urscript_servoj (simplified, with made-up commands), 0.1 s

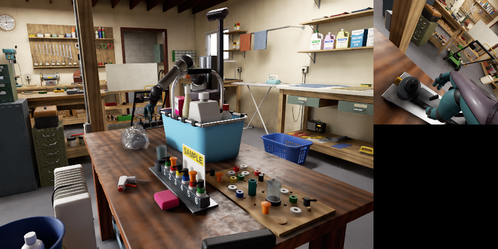R joints -21 66 -25 63 -12 69 119, 633 -28 71, 0 0 -100, -28 -96 0, 52, tips 15 13 124, 24 81 125, 6 80 126, -10 40 66, -21 39 59. Torso joints 676. Base. Camera 1846 1335 435, -75 -62 -22, -63 77 -3
servoj([-0.3689, 1.1541, -0.4414, 1.1009, -0.2015, 1.2075, 2.0718])
rq_move(116)
set_thumb([0.015, 0.013, 0.124])
set_index([0.024, 0.081, 0.125])
set_middle([0.006, 0.080, 0.126])
set_ring([-0.010, 0.040, 0.066])
set_little([-0.021, 0.039, 0.059])
set_torso([0.676])
set_base([0.000, 0.000, 0.0000])

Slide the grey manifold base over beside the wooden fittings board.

servoj([-0.3569, 1.2140, -0.4363, 1.0623, -0.1939, 1.1845, 2.0861])
set_index([0.024, 0.081, 0.126])
set_middle([0.005, 0.080, 0.126])
set_little([-0.021, 0.040, 0.059])
set_base([0.000, 0.000, 0.0006])
